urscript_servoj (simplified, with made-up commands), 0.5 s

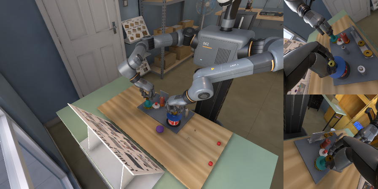R joints 69 58 -57 83 121 -89 -79, 572 -172 106, 0 0 -100, -47 88 0, 21, tips 17 28 124, 25 66 125, 6 64 125, -13 40 66. L joints 107 57 -106 104 127 -33 -26, 570 23 109, 0 0 -100, -28 96 0, 19, tips 17 -29 123, 25 -65 125, 6 -64 124, -13 -41 59. Torso joints 606. Base. Camera 1032 287 662, -52 -57 -64, -70 71 -6
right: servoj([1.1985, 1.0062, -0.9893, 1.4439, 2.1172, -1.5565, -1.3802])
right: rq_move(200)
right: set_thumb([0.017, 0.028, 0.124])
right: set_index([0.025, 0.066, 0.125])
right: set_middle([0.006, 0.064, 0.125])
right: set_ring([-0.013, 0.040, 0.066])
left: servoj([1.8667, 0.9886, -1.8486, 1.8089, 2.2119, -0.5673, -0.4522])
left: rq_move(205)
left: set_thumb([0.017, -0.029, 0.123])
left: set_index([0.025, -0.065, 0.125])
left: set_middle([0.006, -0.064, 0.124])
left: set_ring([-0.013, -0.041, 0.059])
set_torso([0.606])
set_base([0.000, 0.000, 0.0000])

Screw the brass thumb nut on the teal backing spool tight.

right: servoj([1.1293, 1.2573, -1.0357, 1.7854, 1.9968, -1.0773, -0.7446])
right: rq_move(246)
right: set_thumb([0.019, 0.048, 0.117])
right: set_index([0.024, 0.053, 0.121])
right: set_middle([0.006, 0.055, 0.121])
right: set_ring([-0.013, 0.041, 0.061])
left: servoj([1.6254, 0.8061, -1.5056, 1.4021, 2.3984, -1.1808, -1.2654])
left: rq_move(245)
left: set_thumb([0.018, -0.043, 0.119])
left: set_index([0.025, -0.058, 0.122])
left: set_middle([0.006, -0.056, 0.122])
left: set_ring([-0.013, -0.042, 0.057])
set_base([0.000, 0.000, -0.0001])
